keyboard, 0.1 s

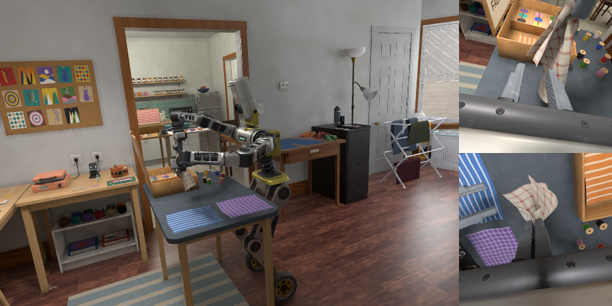R -309 319 1582, 0 100 0, -40 0 92, 2. L -314 383 1489, -36 42 83, 92 0 40, 32. Base. Camera 1416, -2 21 98, 100 7 0

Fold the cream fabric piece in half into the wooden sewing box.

R> z3 L> a2 f3 w5
